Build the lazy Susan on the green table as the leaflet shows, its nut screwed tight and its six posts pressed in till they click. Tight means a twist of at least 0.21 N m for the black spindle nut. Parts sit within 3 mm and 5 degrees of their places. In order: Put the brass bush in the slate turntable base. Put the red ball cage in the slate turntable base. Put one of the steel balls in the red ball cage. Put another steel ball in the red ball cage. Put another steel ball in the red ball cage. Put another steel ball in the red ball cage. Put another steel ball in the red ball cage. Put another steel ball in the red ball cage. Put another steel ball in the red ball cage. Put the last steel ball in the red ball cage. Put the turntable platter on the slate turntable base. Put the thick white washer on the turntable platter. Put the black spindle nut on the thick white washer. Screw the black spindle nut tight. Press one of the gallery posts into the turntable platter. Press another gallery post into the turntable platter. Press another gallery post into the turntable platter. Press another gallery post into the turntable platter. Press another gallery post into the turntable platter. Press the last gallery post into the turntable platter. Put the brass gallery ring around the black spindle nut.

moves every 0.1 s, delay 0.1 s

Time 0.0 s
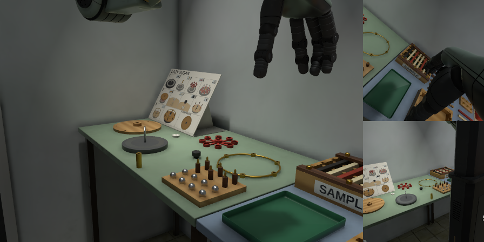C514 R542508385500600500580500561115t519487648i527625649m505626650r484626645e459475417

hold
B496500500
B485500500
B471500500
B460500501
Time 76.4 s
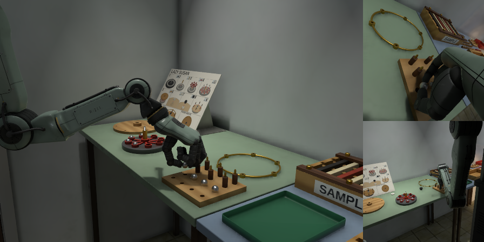C514 R501585462504600499598496481005t522537629i525570631m508553580r487549572e387555456

R486482528500495500500m500500497r500501497
R480491538500491500500
R477497542500487501500m500501498r500501498
R476500544500485501500
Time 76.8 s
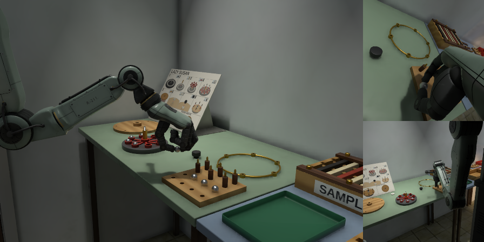C514 R493578478504600499600496494005t522537629i525570631m508553577r487550568e383555457

R477502545500484501500
R477502545501483500500
R476503545501482500500
R476503545501483501500
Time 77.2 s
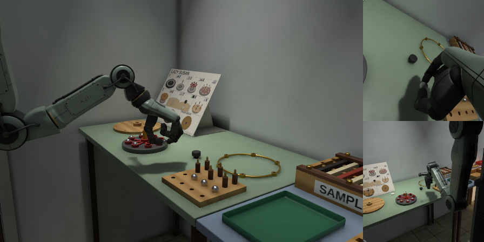C514 R484579495504600500599496516006t522537629i525570631m508554576r487551568e379556457

R477502544501483501500
R477504544501485501500
R477507542501488500500
R481513534501492500500
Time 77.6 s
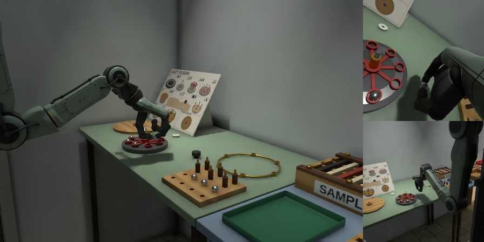C514 R474580515504600500592497538006t522537629i525570631m508554576r487551568e377556458

R487518524501495501500
R494518513
R499515504
R500509500
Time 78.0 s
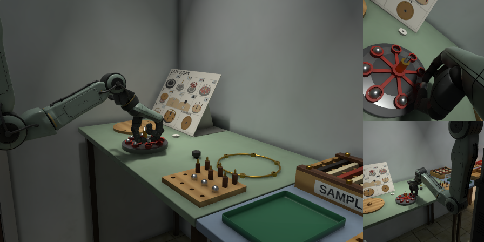C514 R469587524503600501590497544006t522537629i525570631m508554576r487551568e376556458

hold
hold
Rt500503499i500496499r500501500
R500499500t500501500i500499500
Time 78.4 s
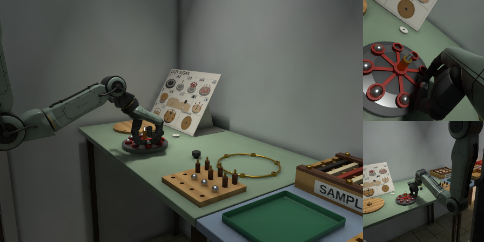C514 R469588524503600502590497544006t522537629i524570631m508554576r487551568e375556457

Rt500499500i500501500r500499500
R500499500r500499500
R501493500t500499499i500501499
R502487498t500499500
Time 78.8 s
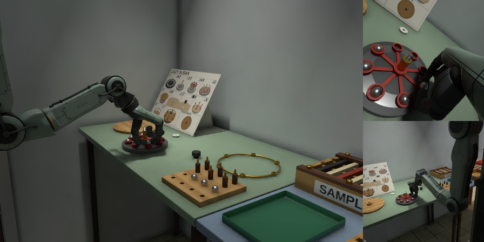C514 R469587524503600502590497544008t522536629i524572631m508554576r487550568e376556458

R506483488500502500500t500497500i500503500m500500501r500500501
R512483477500504500500t500494500i499509500m500499506r500499506
R518487467500508500500t500492500i499511500m500498509r500499506
R522492460499511500500t500492502i499510500m500499509r500499507
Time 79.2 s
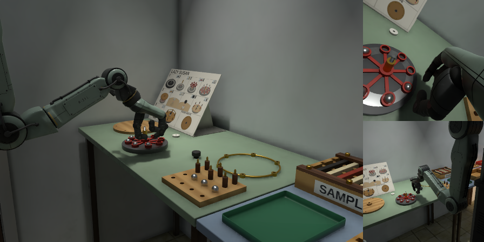C514 R473581517503600502592496540015t522531629i524578631m508553580r487550571e377556458

R524496457499514500500t500496500i499506500m500500507r500499506
R523497458500517500500t500500499r500499505
R522498459499518500500t500501499
R522498459499518500500
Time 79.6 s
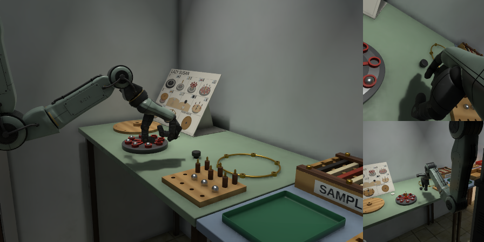C514 R483579498503600501598497518024t522526629i523586631m508552589r487548579e378556457

R523498460499518499500r500500501
R523498459499518499500m499500501
R523498459499518500500
R523498459499518500500
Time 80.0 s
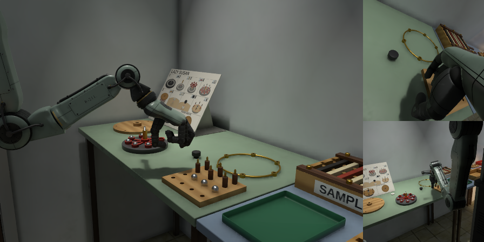C514 R493578480503600501600497491024t522526629i523586631m508553589r487548580e383555458

R523499459499517500500
R523499458499516500500
R522503460499513499500
R520507464499509499500
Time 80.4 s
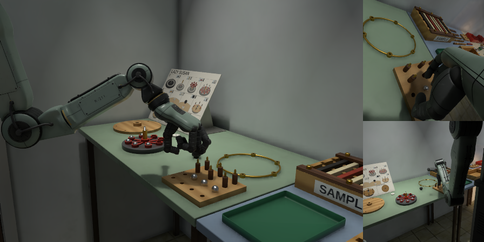C514 R503577461503600500594497467024t522526629i523586631m507553590r487548580e391554457

R513510476499505500500
R506511489
R502507497
R501502500499500499500
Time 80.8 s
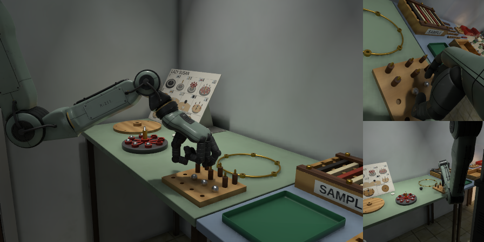C514 R507582452503600499592497461024t522526629i523586631m507553590r487548580e395553456

hold
hold
R500509500t500502500i500498500
R499517500t500505500i500495500
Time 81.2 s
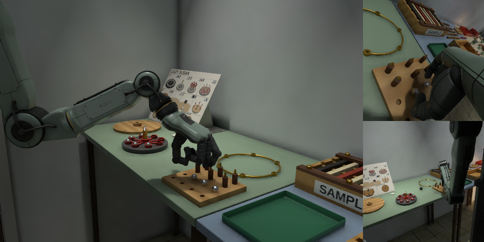C514 R507583453503600499592497461023t522527629i522585631m507553590r487548580e394553456

R499520500
R500519500i501495500
R500514500t500502500i501495500
R500508500i501495500
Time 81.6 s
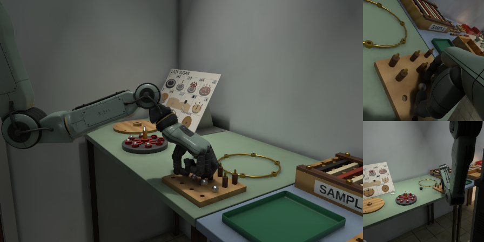C514 R507591453503600499592497461016t522531629i523580631m507553590r487548580e393554456

Rt500502500i500495500
Rt500503500i500495500
Rt500504500i500495500
Rt500504500i501495500
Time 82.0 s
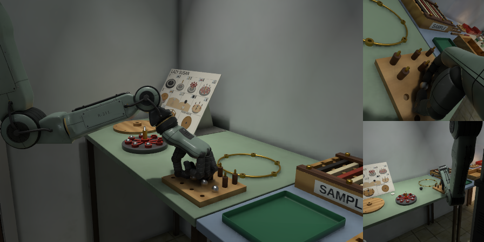C514 R507592453503600499592496461010t522534629i524574631m507552590r487548580e392554456

Rt500504500i501495500
Rt500499500i500499500
Rt500501499i500498499m500500499r500500499
Rt500503498i500496497m501500496r500500496
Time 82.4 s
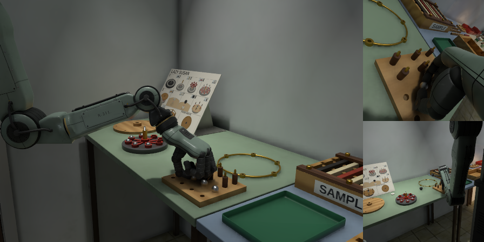C514 R507592453503600499592496461007t522536629i524571631m507552590r487548580e392554456

R500500500
R500494500t501504499i501495499m500500496r500500496
R499487501m500500496r500500497
R497481505m500500496r500500497
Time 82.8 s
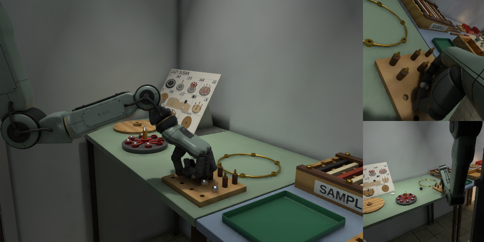C514 R507590453503600499592496461005t523537628i524570631m508553585r487548575e392554456

R493479512500499500500t500504498m500500496r500501497
R485483524500496500500
R478489535500493500500i501496497m500500496r500501497
R474495540500490501500
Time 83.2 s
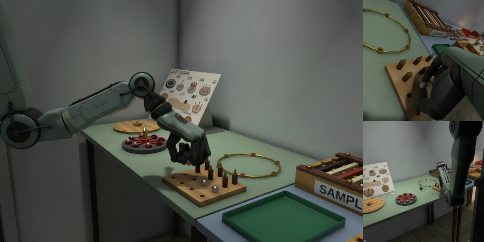C514 R502582460504600499594496465005t522537628i524570631m508553580r487549572e391554457

R474498543500488501500m500501497r500501497
R475500544500487501500
R476500544501486501500
R479500545501485501500m500501499r500502499
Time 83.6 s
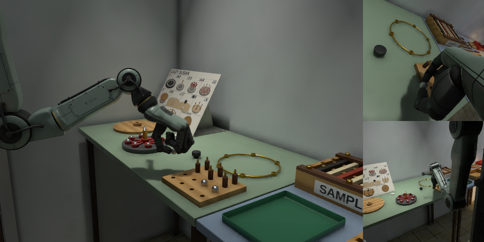C514 R491581479504600498598496482005t522537628i525570630m508554577r487550568e383555458

R481499547501485500500
R484499548501485500500
R487500549501485501500
R489500550501485501500
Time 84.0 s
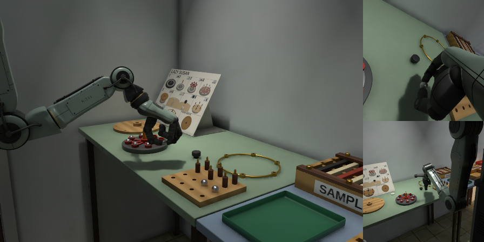C514 R484580500504600499600496505006t522537628i525570630m508554576r487552567e379556458

R491500550501485501500
R492501550501488500500
R493504548501491500500
R494510538501494501500
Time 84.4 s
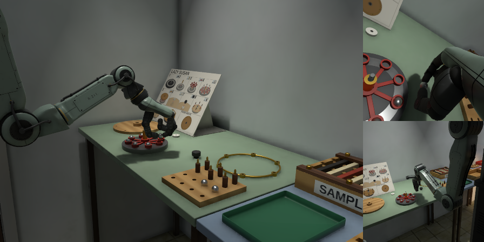C514 R480581522504600500597496524006t522537628i525570630m508554576r487552567e383555463

R496516526501497501500
R499517514
R500514504
R500508500
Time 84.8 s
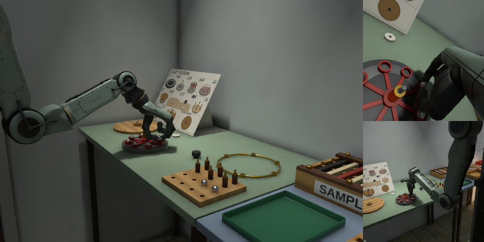C514 R479588532503600500596497528006t522537628i525570630m508554576r487552567e385554466

hold
hold
R500499500t500502499i500497499
Rt500501500i500499500
Rt500499500i500500499
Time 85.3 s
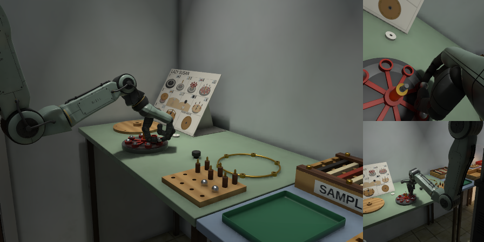C514 R479588532503600501596497528006t522537628i525570630m508554576r487552567e385554466

R500499500i500500499
R500493500t500499500i500501500
R501487498t500499500i500501500
R505483488t500497500i500503500
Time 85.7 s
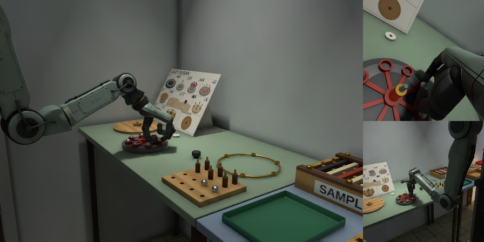C514 R479586532503600501596497528008t522536629i524572631m508554576r487552567e386554466

R510482477499499500500t500494500i499508500m500499504r500498503
R514487465498499499500t500491502i498511500m500498508r500497507
R518492458496500499500t500492501i499510500m500498509r500497508
R519496455495500499500t500496500i499506500m500499508r500499507
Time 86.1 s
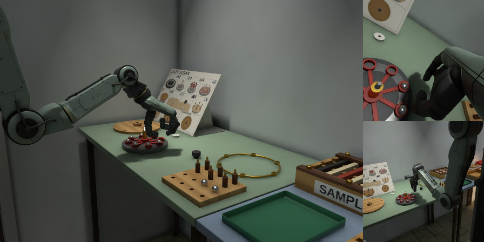C514 R484580519504600499596496529020t522528630i523582631m508553582r487549573e386555463

R519497454494499498500t500500499m500500505r500499505
R519498454493499498500m500500503
R519498454493500498500m500500502r500500502
R519498455493500497500
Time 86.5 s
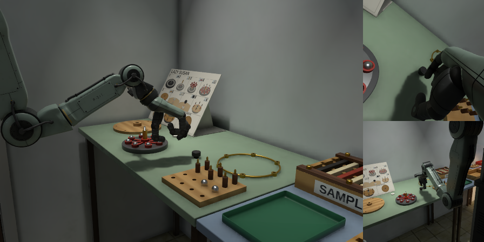C514 R492579499506599490595497530023t522526629i522586631m508552588r487548579e387555460

R519498455493500497500
R519497455493500498500
R519497455493499498500
R519498454493499497500
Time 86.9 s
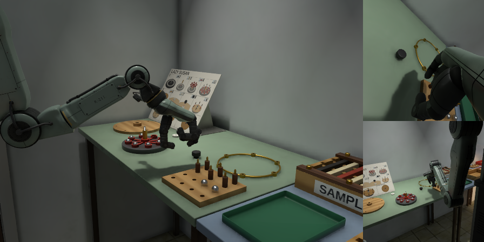C514 R499578480509598482595497531023t522526629i522586631m508552589r487549580e389554459

R519498454493500497500
R519498455494500498500
R519499455494500498500
R517503458
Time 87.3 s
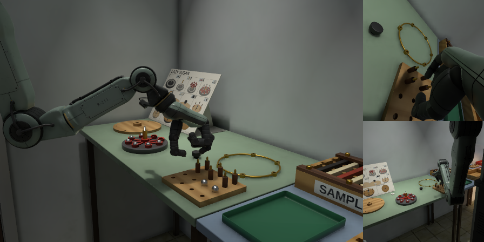C514 R508577460513595473595497532023t522526629i522586631m508552589r487549580e394554456

R515507463497500499500
R510510476
R505511489
R501507497
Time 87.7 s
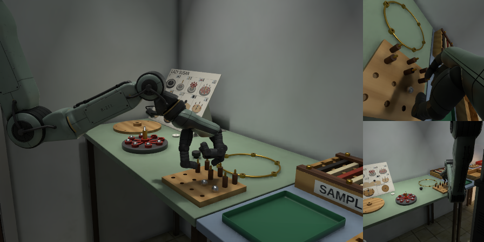C514 R514579443514594469594497533023t522526629i522586631m508552589r487549580e398552453

hold
hold
hold
R500508501t500502500i500498500
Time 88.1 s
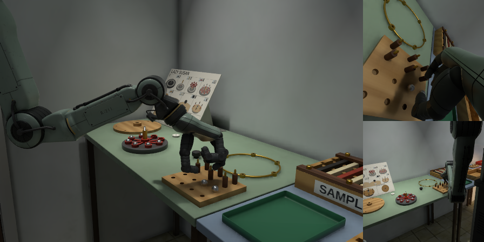C514 R514581443514594469595497533023t522526629i522586631m508552589r487549580e398553452

R500516501t500505500i501495500
R500520501t500505500
R500519500i501495500
R500514500t500502500i500495500
